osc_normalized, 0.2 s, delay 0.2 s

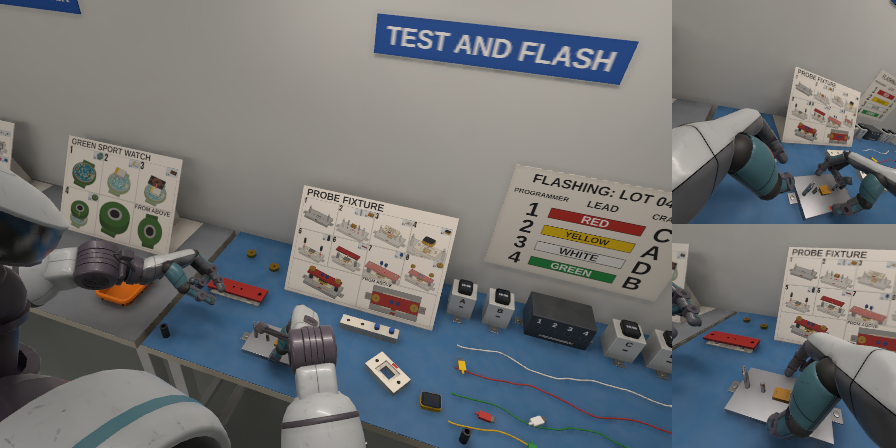R 565 -7 33, -4 47 -88, 99 16 4, 45, tips 22 13 153, 21 103 154, 9 54 93. L 535 171 130, 13 -78 -61, -98 -17 0, 8, tips 21 -38 154, 23 -78 155, 9 -54 93. Camera 50 -398 858, 72 37 -59, 49 -87 4

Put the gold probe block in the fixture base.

[0.014, -0.049, 0.103, -0.001, 0.002, 0.119, 0.25, -0.002, -0.006, 0.000, 0.000, 0.000, 0.000, 0.000, 0.000, 0.000, 0.000, 0.000, 0.000, 0.000, 0.000, 0.000, 0.88, 0.000, 0.000, 0.000, 0.000, 0.000, 0.000, 0.000, 0.000, 0.000]
